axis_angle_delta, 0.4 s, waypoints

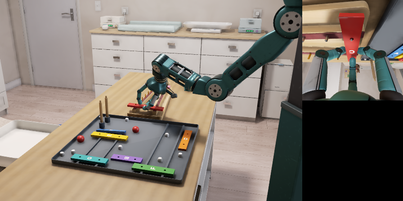R 530 380 843, 25 47 -85, -56 78 26, 29, tips 0 -27 152, 19 11 152, -16 9 150. Base. Camera -764 673 1366, 91 -23 -35, -25 -97 0

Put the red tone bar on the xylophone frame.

position: 0.0 0.0 1.6; rotation: -0.97 0.23 -0.06 0.9; gripper: 1.3; thumb: 0.0 0.4 -0.2; index: -0.4 -0.2 -0.2; middle: 0.0 0.0 0.0
base: 0.0 0.0 0.0
